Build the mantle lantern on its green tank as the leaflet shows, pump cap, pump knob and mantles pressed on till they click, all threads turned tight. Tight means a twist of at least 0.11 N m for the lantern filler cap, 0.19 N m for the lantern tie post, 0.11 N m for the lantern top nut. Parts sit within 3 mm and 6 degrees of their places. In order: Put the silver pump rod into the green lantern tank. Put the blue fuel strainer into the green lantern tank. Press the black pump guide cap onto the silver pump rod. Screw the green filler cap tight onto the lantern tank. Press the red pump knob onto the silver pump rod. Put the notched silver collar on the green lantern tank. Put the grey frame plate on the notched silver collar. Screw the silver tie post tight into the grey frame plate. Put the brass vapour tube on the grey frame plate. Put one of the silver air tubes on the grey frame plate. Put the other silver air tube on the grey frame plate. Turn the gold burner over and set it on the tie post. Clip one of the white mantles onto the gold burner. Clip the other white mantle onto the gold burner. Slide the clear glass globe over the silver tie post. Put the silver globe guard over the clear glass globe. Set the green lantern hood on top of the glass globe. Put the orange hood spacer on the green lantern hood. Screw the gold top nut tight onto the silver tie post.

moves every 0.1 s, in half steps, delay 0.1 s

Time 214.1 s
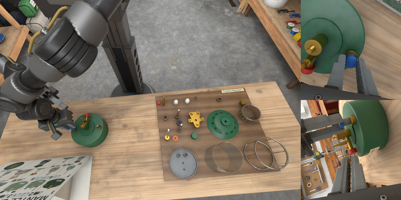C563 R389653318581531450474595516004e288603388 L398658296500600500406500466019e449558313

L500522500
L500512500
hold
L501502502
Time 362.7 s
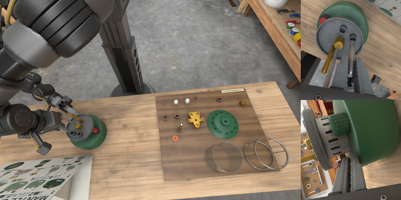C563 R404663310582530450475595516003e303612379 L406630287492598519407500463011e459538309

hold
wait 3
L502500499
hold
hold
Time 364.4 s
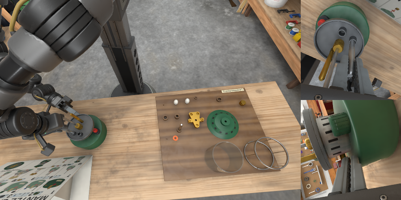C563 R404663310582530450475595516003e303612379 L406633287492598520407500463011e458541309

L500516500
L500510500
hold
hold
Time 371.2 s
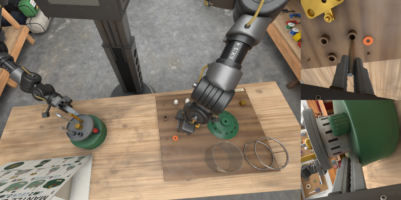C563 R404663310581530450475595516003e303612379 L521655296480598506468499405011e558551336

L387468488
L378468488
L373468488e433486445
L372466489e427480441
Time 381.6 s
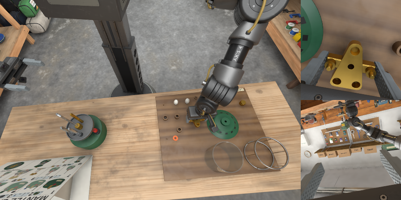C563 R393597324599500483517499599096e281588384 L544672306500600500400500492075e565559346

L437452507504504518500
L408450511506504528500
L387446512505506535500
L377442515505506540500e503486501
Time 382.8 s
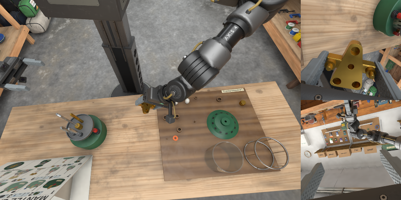C563 R393596325599500483517499599096e281588384 L482638313438578510422438499075e565555345

L372432515502504543500
L372432515502504543500
L374432514502504543500
L374432514502502543500e460536461
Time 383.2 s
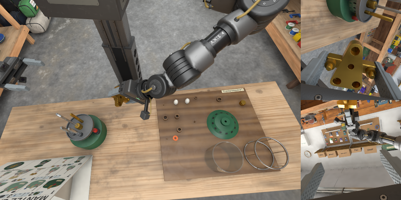C563 R393597325599500483517499599096e281588384 L456625316419557514443418500075e561559340

L374432514500502544500e454538457
L374430514500502544500e444546455
R506500499 L382434512501500541500e441550459
R522500496 L391438513502500539500e439550462
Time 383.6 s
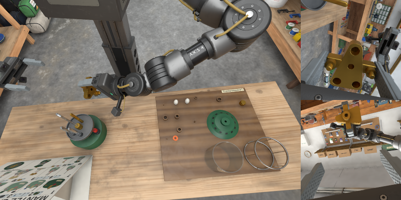C563 R393597325599500483517499599096e281588384 L431611319406531516469405501075e552566331

R540500495 L406446510501500535500e438548467
R549498493 L422454507500498529500
R551500492 L439466506501498522500
R545500493 L454474506501500517500
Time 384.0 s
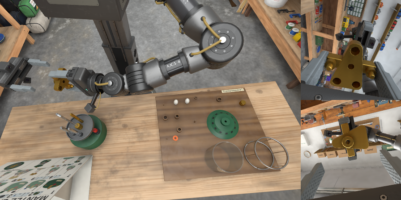C563 R400597323599500484516499599096e285591380 L411600321402508517492400500075e540575324

R535500495 L470482503501500511500
R525498497
R517498499 L496496502499498503500
hold
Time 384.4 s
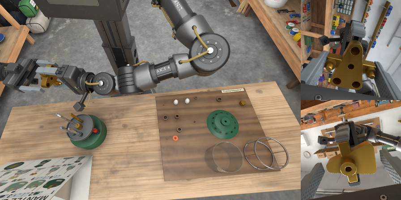C563 R407597322599500484516499599096e289594375 L405596322401500517499400500075e534579322

hold
R500500500
hold
R500500500500500500460
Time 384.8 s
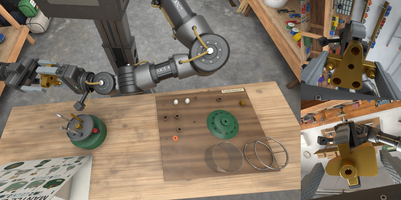C563 R408597322599500483517499599096e290594374 L405596322401500516500400500075e534580322

R500500500500500500460
R500500500500500500460
R500500500500500500460
R500500500500500500490
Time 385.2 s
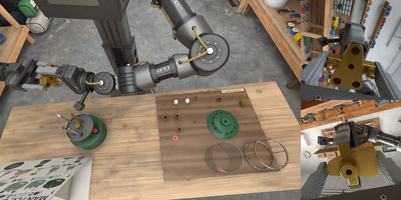C563 R408597322599500484516499599080e290594374 L404596322401500516500400500075e534580322

R500500500500500500490
R500500500500500500490
hold
hold
hold
L500500500500502500517
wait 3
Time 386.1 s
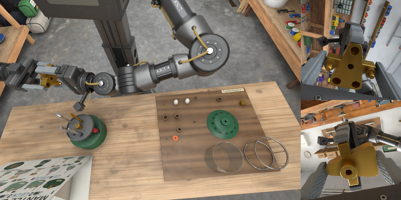C563 R408597322599500483517499599080e290594375 L405596322401500517500400500088e534580322

hold
R500498500
L514500498
L539500493
L569504492500498496500
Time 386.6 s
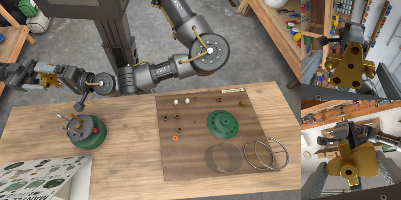C563 R408597322599500484516499599080e290594374 L405596322401500517500400500092e535579323

L598512497498500486500
R498498501494500505500 L618524503495500474500e590434551
R487500500483500512500 L632538510492500459500e591418559
R484502494471498522500 L635546517493502451500
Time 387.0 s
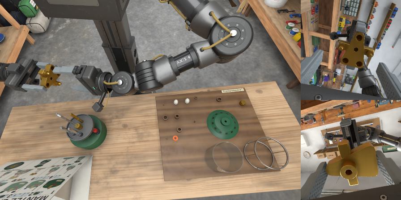C563 R408597322599501484516501599080e290594374 L423599321402510516491400502092e550571331

R493504485454494534500 L639550520492502444500
R504504480442490542500e503438450 L641550519492502444500
R511506475434486548500 L644550515490502445500
R512506473431480551500 L646550516490502445500
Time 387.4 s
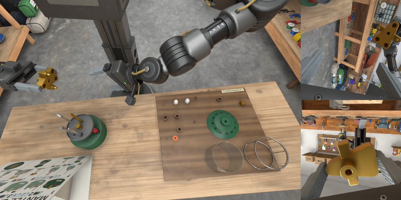C563 R406598319597517485509533594080e289585369 L451608324411544514456410507092e566557346

R510506473432476553500 L649548517491500442500
R506506475436470552500 L646546516492500444500
R505504473437464551500 L646546516492502444500
R505504473439458550500 L648546516491502442500
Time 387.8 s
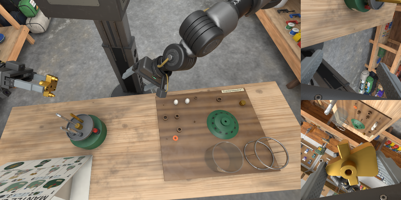C563 R409599314589544486476570567080e293571357 L481618327434574510427433512092e574551359

R506506475441456549500e550412442 L650544515491502442500
R506504475444450550500 L650542515490502445500
R505502473447446548500 L641538514491502447500
R504502476454442548500 L628534514494500452500
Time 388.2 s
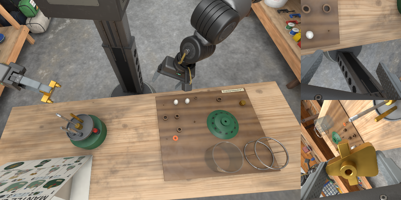C563 R410600308573567488436574521080e303554345 L510627330466594505408465516092e577550368

R504502474456438547500 L608528510494500459500
R504502474462434546500 L583520508494500468500
R504502474466432546500 L562514505495502476500
R503500477470430545500 L539510504497500484500
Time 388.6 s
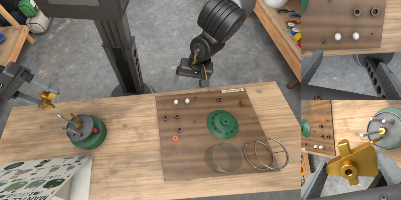C563 R411601303552585492418548468080e319537336 L532632333493600501402493516092e579550373

R503500477474426545500
R502498475482424541500e614428489
R502498475486424542500 L500498500
R501498478491428537500
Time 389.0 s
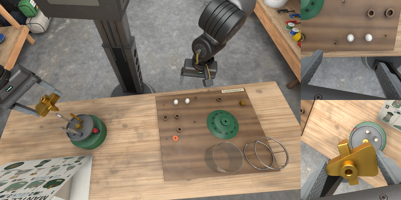C563 R411601298527596497437515424080e340523332 L537634333500600500401500516092e579550374

R502498479495432533500
R501504484499446527500
R499520489499464518500
R497532495501480511500
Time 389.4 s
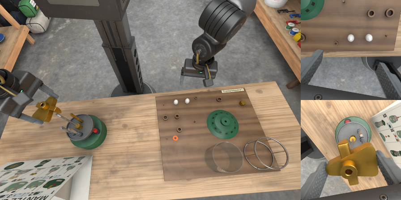C563 R412601294505600500477501403080e362515333 L537634333500600500401500516092e579550374

R497536497
R498528501
hold
hold
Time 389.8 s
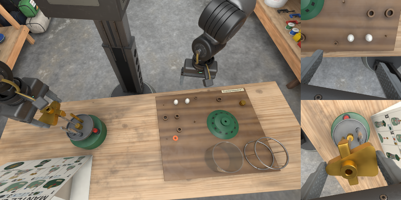C563 R412608293500600501485501401080e367518332 L537634333500600500401500516092e579550374

R501498502 L501500502
hold
hold
hold
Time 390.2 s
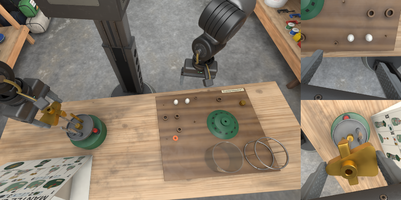C563 R412608293500600501485501401080e367518332 L537634333500600500401500516092e579550374

R498506501500498500500
R497510503
R497512503
R498508501
R500508500
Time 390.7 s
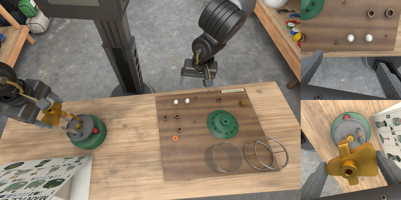C563 R411610293500600501486501401080e367519331 L537634333500600500401500516092e579550374

R500508500
R500516500
R500524500
R498538501
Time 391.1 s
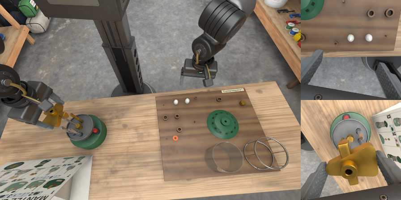C563 R411613293500600501486501401080e367521331 L537634333500600500401500516092e579550374

R498546501
R500548500
R500544500
R500534500
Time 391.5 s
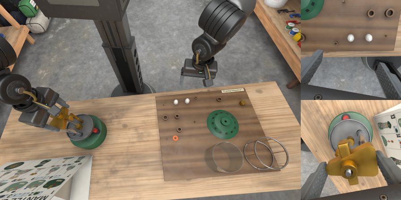C563 R411621293500600501486501401080e367527329 L537634333500600500401500516092e579550374

R501524502
R499516503
R498512501
R498508501
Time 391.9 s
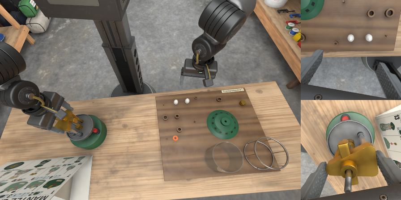C563 R411627293500600501486501401080e368531328 L537634333500600500401500516092e579550374

R500508500
R501508502
R500510500
R500510500
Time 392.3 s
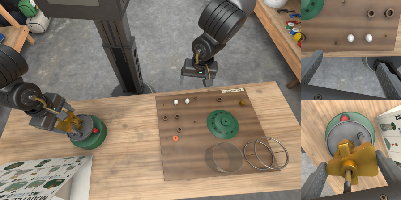C563 R411629293500600501486501401080e368532328 L537634333500600500401500516092e579550374

R498508501
R498504501
hold
hold
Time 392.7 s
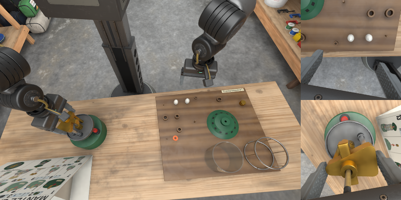C563 R411631293500600501486501401080e368533328 L537634333500600500401500516092e579550374

R500502500500500500510 L500500500502500499460
R500502500500500500507 L500500500502500499460
L500500500500500500460
L498500501500500500462
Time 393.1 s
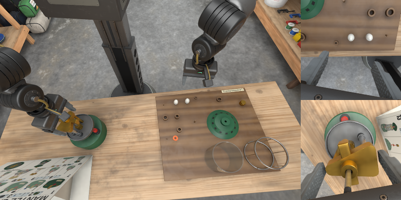C563 R411631293500600501486501401087e368534328 L537634333500600500401500516067e579550373

L498498501
hold
hold
hold
R500486500 L500512500
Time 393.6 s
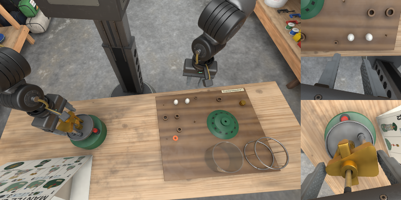C563 R411631293500600501486501401087e368534328 L537633333500600500401500516036e579550373

R500462500 L500532500
R498446505498510496500 L501556502500498500500
R498444514496530491500 L501578502498496501500
R493460523493554485500 L498584501498494501500
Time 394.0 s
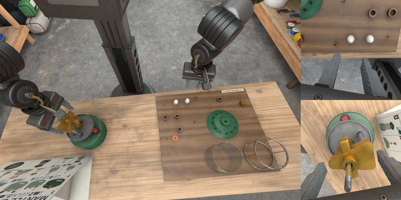C563 R411625293501600500484500401087e366529329 L537640333500600500401500516036e578551372

R489484529491574480500 L498580501e492514473
R486502533492584473500 L498568501500496500500e489510472
R489508534497588469500 L499552498
R490508535499590465500e409540509 L499536503
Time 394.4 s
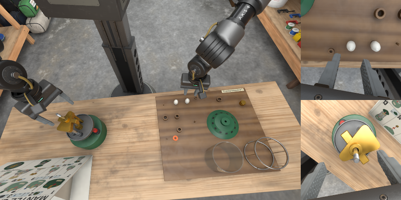C563 R410620299512599491441500419087e349530329 L537656333500600500401500513036e577554367

R491508537503588463500 L501516502
R492506539507586462500
R492506539510586460500
R490506535513582457500
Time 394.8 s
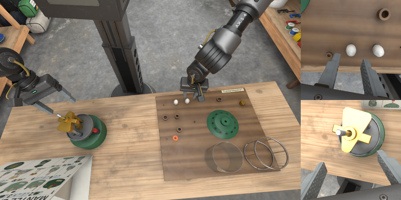C563 R408622306528594480407520468087e331539331 L537661333499600500401499512036e576555365

R488506536516582453500
R488506536519580451500e429558533
R491506537523576450500e431560536
R491506537526574446500e430562543
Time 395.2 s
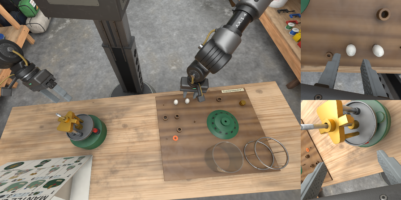C563 R406623313542586469417549525087e317550336 L537661333499600500401499512036e576555365

R489506538530572445500
R488504536530566445500
R489504534530560446500
R492502530528552452500 L498500501
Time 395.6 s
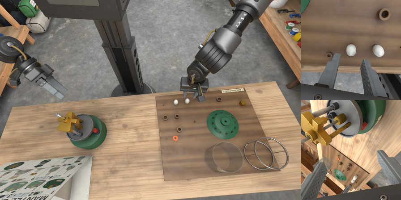C563 R404624321554574461463563568087e303564346 L537661333499600500401499512036e576555365

R492502526525542458500
R494502520519532465500
R496502515514522474500
R498500510510514484500
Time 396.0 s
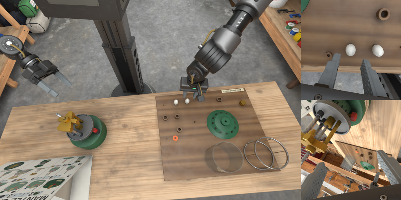C563 R402625326562564454506554584087e294576358 L537661333499600500401499512036e576555365

hold
hold
hold
L500518500499498498500
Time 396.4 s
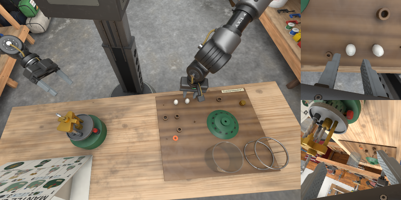C563 R402625327563562453515550586087e292579361 L537661333499600500401499512036e576555365

R500500500499500498500 L500534500
L500544500
L500542500
L500534500
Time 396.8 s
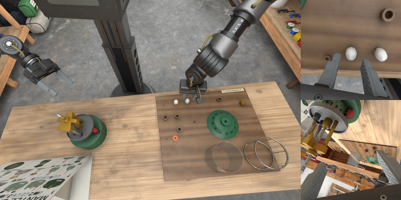C563 R402625327564561453515550585087e292580361 L537666333500600500401500511036e574557362

L500524500
L500514500
hold
hold
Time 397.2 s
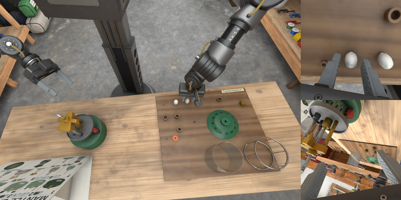C563 R402625327564561453515550585087e292580361 L537672333500600500401500511036e573560360

hold
R500500500500500500460 L500500500500500500464
R500500500500500500460
R500500500500500500460
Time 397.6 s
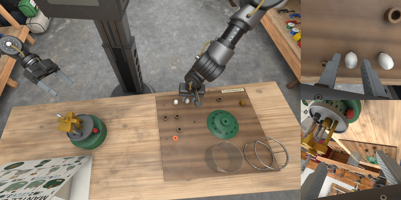C563 R402625327564561453515550585077e292580362 L537672333500600500401500511034e573560360

R498500501500500500468
hold
hold
L501490502
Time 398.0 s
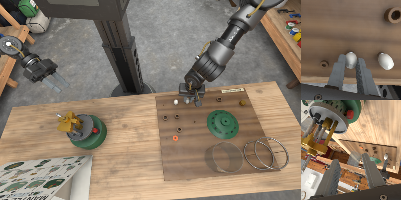C563 R401625327564561453515550585038e292580362 L537672333500600500401500511019e573560360

L500478500
L496458500
L488438499499498503500
L462434498499488507500
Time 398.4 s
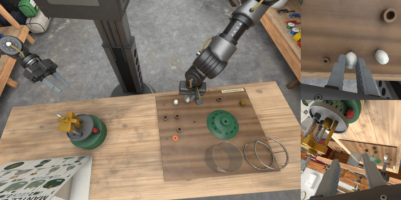C563 R402625327564561453515550585038e292580362 L537666333500600500401500511019e574558362

L419442496497476517500
R500500500 L382454493497466523500
L363462490497462528500e479498455
L356466489499460531500
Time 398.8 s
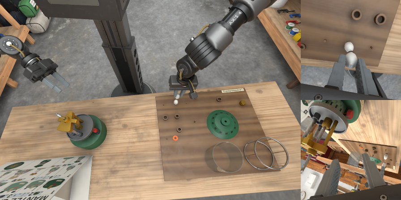C563 R402625327564561453515550585038e292580362 L519655332488599496401488493019e575556362

L354466488500458533500
L353466491502458534500
L353466491504460533500
L353466491507462534500e450516429
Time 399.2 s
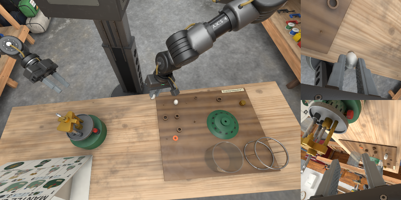C563 R402625327564561453515550585038e292580362 L490648330469595490412467466019e568557350

L354466490507462534500e442518427
L354464488510462535500e436522428
L354464490512464536500e429528431
L354464490512464536500
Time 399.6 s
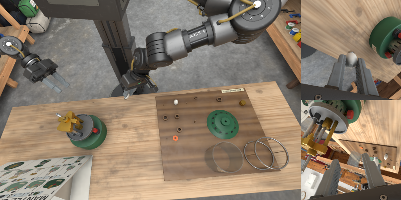C563 R402625327564561453515550585038e292580362 L461641327451586485434452442019e557561335

L355464492514466535500
L357464491517468536500
L368466490516470535500
R505506497 L381470491515474533500e425540466
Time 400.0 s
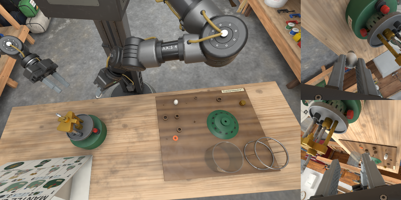C563 R402625327564561453515550585038e292580361 L432634326435574480462447424019e540568322

R517516490 L401474490513480527500
R527524481 L422480492512484521500
R530526480 L443484495509488516500
R527524481 L465492496505492511500
